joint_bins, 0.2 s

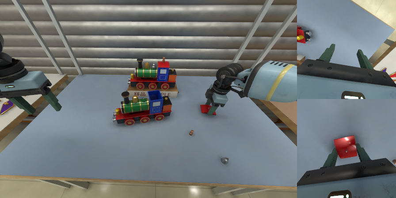R joints 130 41 -110 77 -82 77 -45, 613 -303 21, 0 0 -100, -98 18 0, 57. L joints 152 69 -104 114 105 -99 -122, 444 359 180, -1 1 -100, -22 97 1, 70. Torso joints 318. Base. Camera 224 3 444, 73 3 -69, 4 -100 0

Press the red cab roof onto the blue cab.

133 128 131 131 130 134 120 108 128 128 128 128 128 128 128 162 128 128 128 128
